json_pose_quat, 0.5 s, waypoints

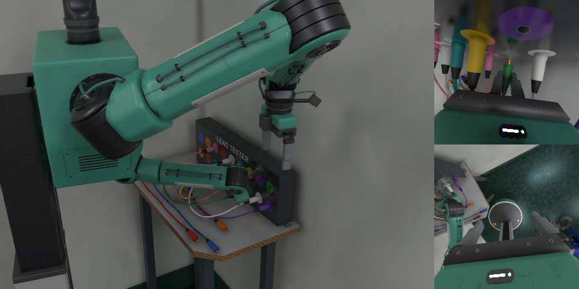R 489 -109 1220, 0 0 -100, 0 -100 0, 110. L 541 293 863, 28 66 -70, 16 -75 -64, 18. Base. Camera 21 -1059 1738, 28 86 -42, 95 -31 0
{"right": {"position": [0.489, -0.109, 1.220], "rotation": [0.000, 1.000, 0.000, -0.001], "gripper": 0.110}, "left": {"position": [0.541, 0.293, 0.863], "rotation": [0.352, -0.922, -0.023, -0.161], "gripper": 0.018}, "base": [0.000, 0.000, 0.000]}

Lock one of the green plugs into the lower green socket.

{"left": {"position": [0.544, 0.294, 0.863], "rotation": [0.353, -0.921, -0.028, -0.163], "gripper": 0.000}}
